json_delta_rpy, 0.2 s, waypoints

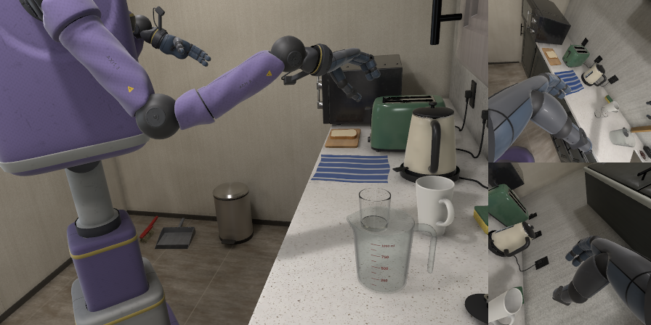R 599 -476 1300, 56 -32 -76, 83 20 52, 54, tips 17 5 106, 26 75 107, 7 75 107. L 390 39 1369, 14 -90 -42, -85 -33 41, 83, tips 17 11 104, 26 -92 107, 7 -92 107. Camera -19 -1154 1477, 38 85 -35, 89 -44 -10

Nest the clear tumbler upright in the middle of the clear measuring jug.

{"right": {"position": {"x": 69.0, "y": 7.9, "z": 6.5}, "rotation": {"roll": 20.6, "pitch": -1.7, "yaw": -16.3}, "thumb": {"thumb_x": 0.1, "thumb_y": -0.3, "thumb_z": 0.0}, "index": {"index_x": 0.0, "index_y": 0.2, "index_z": 0.0}, "middle": {"middle_x": 0.0, "middle_y": 1.1, "middle_z": -0.1}}, "left": {"position": {"x": -0.3, "y": -0.2, "z": 0.0}, "rotation": {"roll": 0.0, "pitch": -0.1, "yaw": 0.0}}}
